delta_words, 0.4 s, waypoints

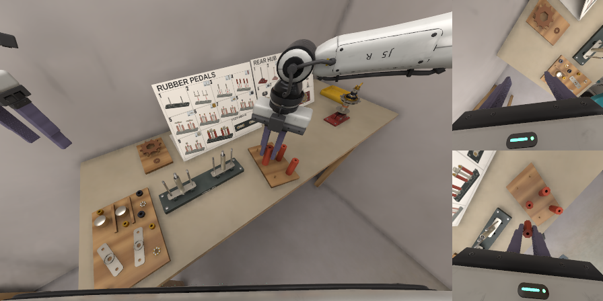R 132 358 310, 0 100 0, 88 0 -47, 23. L -459 269 277, 0 100 0, 98 0 -21, 92. Base. Head -1 48. Camera 497, 0 75 67, 100 0 0

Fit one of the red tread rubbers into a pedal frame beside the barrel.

R left 114 up 56 away 32 tipaway 0 close 23 L right 0 tipaway 0 B500500500
